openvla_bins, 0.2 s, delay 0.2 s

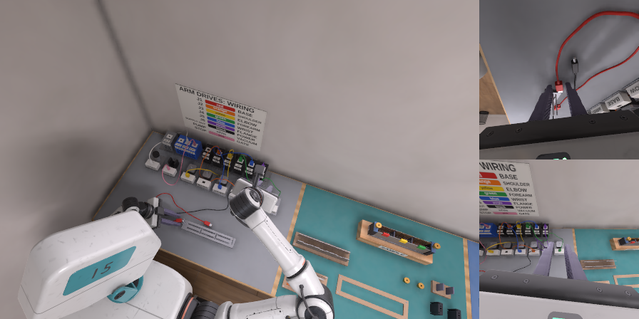R 87 95 921, 29 -7 95, 87 44 -23, 27. L -299 290 1274, 55 38 74, -8 -86 50, 32. Base. Camera 1274, 3 -51 -86

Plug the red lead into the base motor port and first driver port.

128 128 128 128 128 128 54 128 128 128 128 128 128 0 128 128 128
